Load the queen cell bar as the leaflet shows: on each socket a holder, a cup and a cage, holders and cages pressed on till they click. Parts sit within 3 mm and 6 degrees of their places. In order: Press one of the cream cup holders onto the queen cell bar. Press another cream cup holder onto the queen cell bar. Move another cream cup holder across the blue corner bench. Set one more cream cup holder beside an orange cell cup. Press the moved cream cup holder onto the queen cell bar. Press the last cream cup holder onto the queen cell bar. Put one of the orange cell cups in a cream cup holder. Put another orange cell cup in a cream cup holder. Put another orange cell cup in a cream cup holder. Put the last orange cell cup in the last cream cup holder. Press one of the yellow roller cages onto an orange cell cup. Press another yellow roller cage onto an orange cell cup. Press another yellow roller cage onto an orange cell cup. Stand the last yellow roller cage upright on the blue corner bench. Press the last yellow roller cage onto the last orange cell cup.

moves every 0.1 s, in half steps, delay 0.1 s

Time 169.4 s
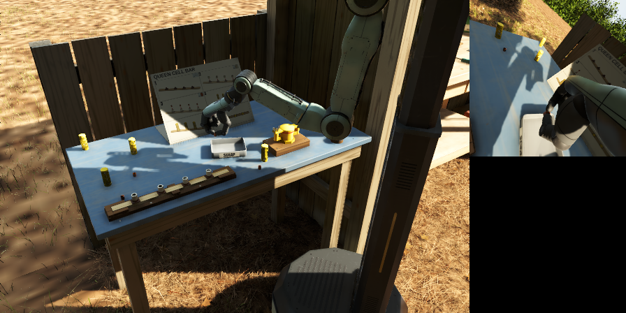C532 R476677570501600501411500545000t522541628i525567630m508553578r486550570e583646532

R433484417497480500500
R433488417497480500500
R432490418499480501500
R432492418499480501500
R433496417499480501500
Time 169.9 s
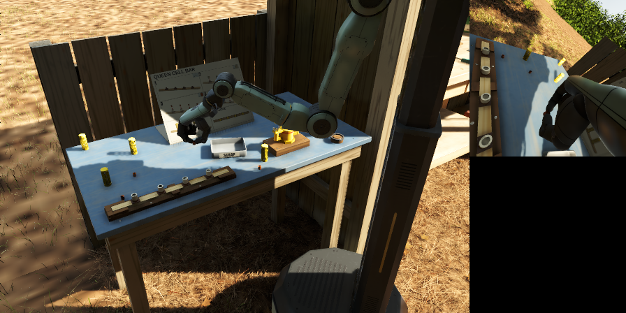C532 R457673547501600501404500527000t522541628i525567630m508553578r486550570e569644532

R433500417499480501500
R432502418499480501500
R432504418497480503500
R432508418497480503500
R432510418499480501500
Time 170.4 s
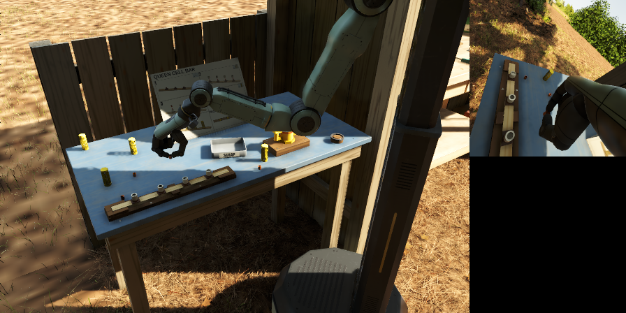C532 R439674524500600501400500508000t522541628i525567630m508553578r486550570e554639528

R433510417499482501500
R433510417499482501500
R433512420499480501500
R436514423499480501500
R450516440499482501500
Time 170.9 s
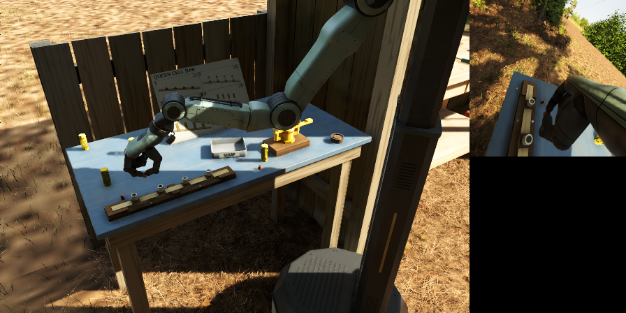C532 R420677501501600501401501490000t522541628i525567630m508553578r486550570e536630521

R467514460499486504500
R482510481499492504500
R492508491499496501500
R496504499499498501500
hold
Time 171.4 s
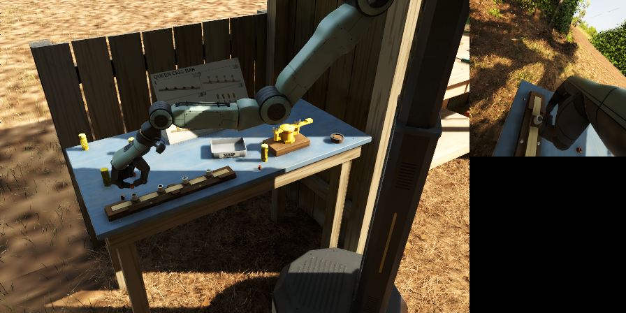C532 R413680493501600500402501480000t522541628i525567630m508553578r486550570e527623518

hold
hold
hold
R501516501
R501530504
R501530504
